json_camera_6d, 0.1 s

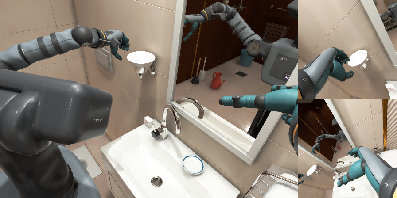R 183 -4 327, -35 -14 93, 93 -13 33, 96, tips 15 -12 123, 21 106 124, 4 106 125, -13 107 122, -28 104 102. L -108 -194 783, 22 45 87, -40 85 -34, 36, tips 15 -21 124, 21 -73 125, 4 -72 125, -12 -73 122, -27 -75 109. Camera 1627, 3 -80 -60
{"right": {"position": [0.183, -0.004, 0.327], "rotation": [-0.079, -0.981, -0.177, 0.934, -0.135, 0.331], "gripper": 0.096, "thumb": [0.015, -0.012, 0.123], "index": [0.021, 0.106, 0.124], "middle": [0.004, 0.106, 0.125], "ring": [-0.013, 0.107, 0.122], "little": [-0.028, 0.104, 0.102]}, "left": {"position": [-0.108, -0.194, 0.783], "rotation": [0.888, 0.276, -0.367, -0.403, 0.851, -0.335], "gripper": 0.036, "thumb": [0.015, -0.021, 0.124], "index": [0.021, -0.073, 0.125], "middle": [0.004, -0.072, 0.125], "ring": [-0.012, -0.073, 0.122], "little": [-0.027, -0.075, 0.109]}}

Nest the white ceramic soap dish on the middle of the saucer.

{"right": {"position": [0.183, -0.004, 0.327], "rotation": [-0.079, -0.981, -0.178, 0.934, -0.135, 0.331], "gripper": 0.096, "thumb": [0.015, -0.012, 0.123], "index": [0.021, 0.106, 0.124], "middle": [0.004, 0.106, 0.125], "ring": [-0.013, 0.107, 0.122], "little": [-0.028, 0.104, 0.102]}, "left": {"position": [-0.094, -0.191, 0.804], "rotation": [0.857, 0.391, -0.335, -0.486, 0.829, -0.276], "gripper": 0.036, "thumb": [0.015, -0.021, 0.124], "index": [0.021, -0.073, 0.125], "middle": [0.004, -0.072, 0.125], "ring": [-0.012, -0.073, 0.122], "little": [-0.027, -0.075, 0.110]}}
